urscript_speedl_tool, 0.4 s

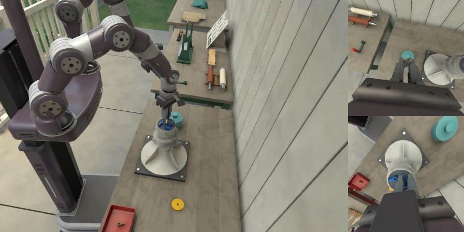R 17 700 777, -1 100 0, 65 1 76, 13. L -17 627 1006, 61 79 10, -2 14 -99, 17. Base. Camera 988, 5 67 74, 100 -8 0

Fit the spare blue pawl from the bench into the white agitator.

speedl(in_tool([0.001, -0.001, 0.018, 0.00, 0.00, 0.00]), a=5) # right
rq_move(255) # right
speedl(in_tool([0.000, 0.000, 0.000, 0.00, 0.00, 0.00]), a=5) # left
rq_move(255) # left
set_base([0.000, 0.000, 0.000])
